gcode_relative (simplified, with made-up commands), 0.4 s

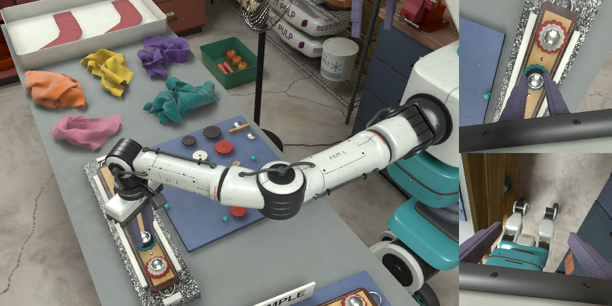R 425 -85 280, -29 12 -95, -2 -99 -12, 128. L 296 746 62, 0 0 -100, -39 92 0, 29. Base. Camera -301 909 923, 59 -40 -71, -56 -83 0

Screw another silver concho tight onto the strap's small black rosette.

T2 G91 G1 X0.0 Y0.0 Z0.0 A0.0 B0.0 C-27.4 S0.2
